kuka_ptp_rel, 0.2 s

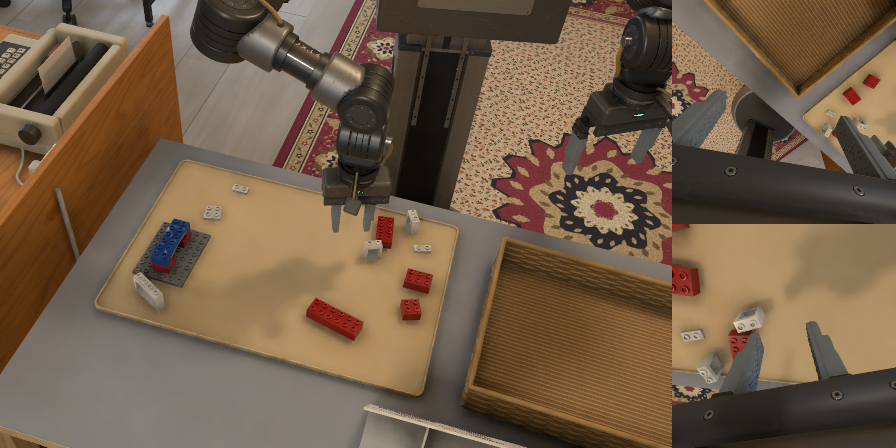R joints 93 29 -110 109 -72 -3 -19, 481 -206 98, 0 0 -100, 13 -99 0, 44. L joints 138 11 -139 102 -44 39 -166, 527 161 333, 0 0 -100, 31 -95 0, 110. Torso joints 757. Camera 1373 -275 1087, -67 3 -74, -3 100 7

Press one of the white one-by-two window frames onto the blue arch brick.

R: PTP_REL {A1 -1.06, A2 -4.49, A3 -0.52, A4 -1.76, A5 0.89, A6 -0.65, A7 0.65}
L: PTP_REL {A1 0.03, A2 -0.11, A3 0.04, A4 -0.09, A5 -0.03, A6 0.10, A7 0.03}
